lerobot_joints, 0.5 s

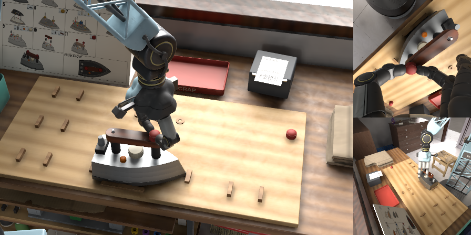R joints 18 28 -24 122 22 34 -90, 487 -328 144, 2 1 -100, 85 52 2, 21, tips 0 -26 157, 30 110 168, 0 19 159, -30 107 170. Torso joints 520. Base. Camera -401 -324 1088, 71 -5 -71, -8 -100 -2
{"j1.pos": 17.8, "j2.pos": 27.8, "j3.pos": -24.1, "j4.pos": 122.4, "j5.pos": 22.4, "j6.pos": 33.5, "j7.pos": -89.6, "grip.pos": 14, "thumb_x.pos": 0.0, "thumb_y.pos": -25.6, "thumb_z.pos": 157.1, "index_x.pos": 30.3, "index_y.pos": 110.2, "index_z.pos": 168.2, "middle_x.pos": 0.0, "middle_y.pos": 18.6, "middle_z.pos": 159.4, "ring_x.pos": -30.3, "ring_y.pos": 107.3, "ring_z.pos": 169.8, "t1.pos": 519.8, "forward.pos": 0.0, "left.pos": 0.0, "turn_left.pos": 0.0}

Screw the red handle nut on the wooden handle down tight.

{"j1.pos": 16.8, "j2.pos": 28.0, "j3.pos": -25.3, "j4.pos": 122.4, "j5.pos": 23.4, "j6.pos": 33.6, "j7.pos": -85.5, "grip.pos": 4, "thumb_x.pos": 0.0, "thumb_y.pos": -6.1, "thumb_z.pos": 146.9, "index_x.pos": 30.3, "index_y.pos": 97.4, "index_z.pos": 175.1, "middle_x.pos": 0.0, "middle_y.pos": -11.5, "middle_z.pos": 140.0, "ring_x.pos": -30.3, "ring_y.pos": 97.4, "ring_z.pos": 175.0, "t1.pos": 519.9, "forward.pos": 0.0, "left.pos": 0.0, "turn_left.pos": 0.0}
